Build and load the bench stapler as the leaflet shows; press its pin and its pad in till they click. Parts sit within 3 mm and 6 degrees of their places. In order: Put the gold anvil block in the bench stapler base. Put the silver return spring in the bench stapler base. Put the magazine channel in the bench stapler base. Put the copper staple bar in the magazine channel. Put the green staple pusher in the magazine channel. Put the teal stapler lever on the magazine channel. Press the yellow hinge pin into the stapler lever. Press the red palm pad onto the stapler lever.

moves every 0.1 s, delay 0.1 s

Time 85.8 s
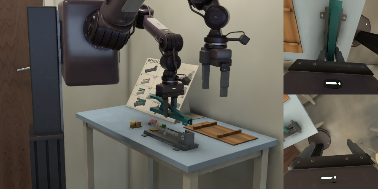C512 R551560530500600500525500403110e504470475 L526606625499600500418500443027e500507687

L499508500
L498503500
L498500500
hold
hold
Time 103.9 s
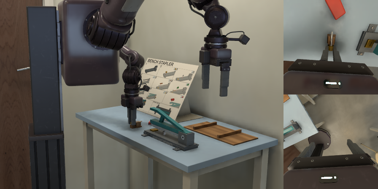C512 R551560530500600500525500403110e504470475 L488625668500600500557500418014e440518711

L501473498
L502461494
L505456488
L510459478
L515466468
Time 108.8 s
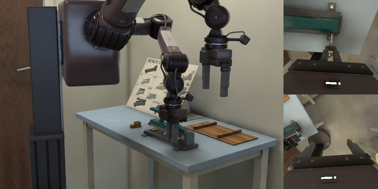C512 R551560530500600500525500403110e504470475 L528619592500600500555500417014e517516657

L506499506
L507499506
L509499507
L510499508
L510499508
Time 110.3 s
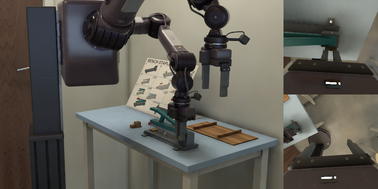C512 R551560530500600500525500403110e504470475 L535619598499600499555500417014e516515660

L498499499
hold
hold
hold
L498499500
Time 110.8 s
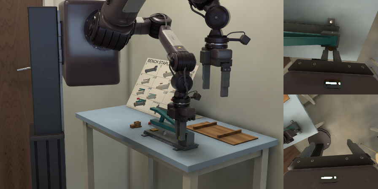C512 R552560530500600500525500403110e504470475 L535619598500600500556500417014e516515660

L499499501500500500512
hold
hold
hold
hold
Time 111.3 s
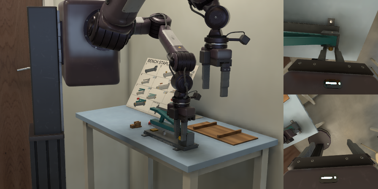C512 R551560530500600500525500403110e504470475 L535619598500600500555500417026e516515660

hold
L499486501
L499471502
L497460508500498500500e494475513
L494456518500496500529
L490465532500493500500e482472530
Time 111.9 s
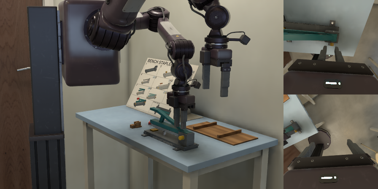C512 R551560530500600500525500403110e504470475 L534603601500600500558500418026e513505666

L486479545500490500500e475475536
L485490552500488500500e470486541
L485497554500488501500e467496542
L485500553500488501500e465500539
L485500553500488500500
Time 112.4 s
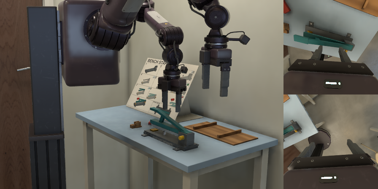C512 R551560530500600500525500403110e504470475 L526598632500600500576500435055e496498689

L484499553501488500500
L484499553501488500500
L485500553500488500500
L484501554500487500500e451505522
L485501553501488500500e454510517
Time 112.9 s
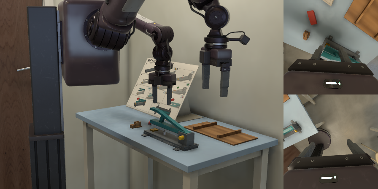C512 R551560530500600500525500403110e504470475 L519598659500600499588500453055e469501706

L486503551501488500500
L486513549500489501500
L488524543500490500500
L491537529501493500500
L494543515501496500500e504516501
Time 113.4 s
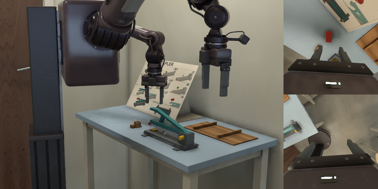C512 R551560530500600500525500403110e504470475 L513608683500600499595500470055e452510711

L497537506e508514500
L499526501e508509500
L500512499e505505500
Le502502500
L499499499
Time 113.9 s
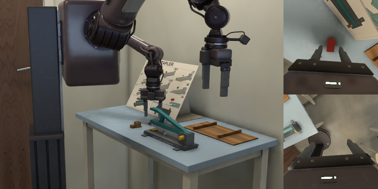C512 R551560530500600500525500403110e504470475 L513621685500600500596500471055e454514710

hold
hold
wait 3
L500499499
L500499498
hold
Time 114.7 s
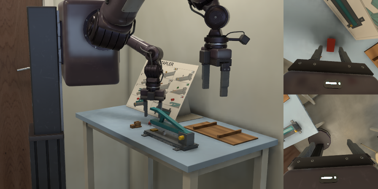C512 R551560530500600500525500403110e504470475 L513621685500600500596500471055e454514710

hold
hold
L500508500
L500517500
L499517500
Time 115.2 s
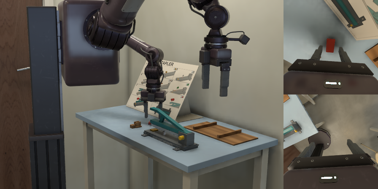C512 R551560530500600500525500403110e504470475 L513626684500600500596500471055e456515710

L499511500
L499505499
L499501499
hold
L499499500500500500460
L499499500500500500460
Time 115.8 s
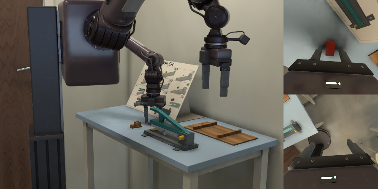C512 R551560530500600500525500403110e504470475 L513628684500600500596500471055e457516710

L500499500500500500460
hold
L499499499500500500460
L499499499500500500463
hold
hold
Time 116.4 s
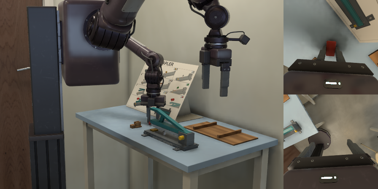C512 R551560530500600500525500403110e504470475 L513628684500600500596500471030e457516710

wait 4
L499487499
L499473497500498500500
L499463487500492500500
L499459477500486500500
L500461467501480500500
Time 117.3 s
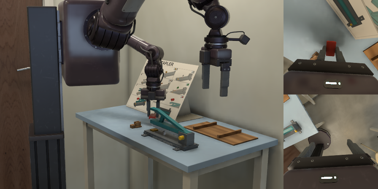C512 R551560530500600500525500403110e504470475 L513616681500600500598500480030e453514711

L500466460500475501500e519488497
L501469458500474501500
L501469457500473500500e529485493
L499469456499473500500e530476490
L499471458499473500500e532467485
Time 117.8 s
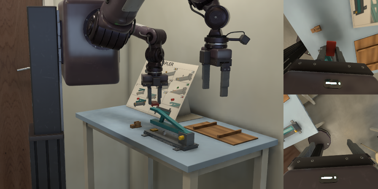C512 R552560530500600500525500403110e504470475 L513597659500600500596500527030e466505708

L499487465500477501500e532474485
L499503473500482501500e528490488
L500512486499490500500e517502493
L500514496
L499509501
